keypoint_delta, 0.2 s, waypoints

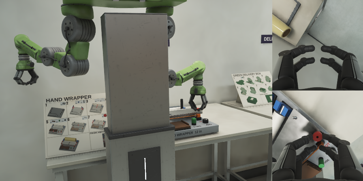R 373 348 1378, 0 100 0, 86 0 -51, 21, tips 19 -18 147, 18 19 146, -18 11 144, -18 -11 144. L -658 150 1340, 0 100 0, -61 0 -79, 14, tips 18 15 131, 18 -15 131, -18 -15 130, -18 15 131. Base. Camera 462, -1 15 99, 100 4 0

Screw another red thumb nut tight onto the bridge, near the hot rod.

R498500502517500494485500504t500525489i500466484m500476488r500524488 L500500500t500500500i500500500m500500500r500500500 B500499500
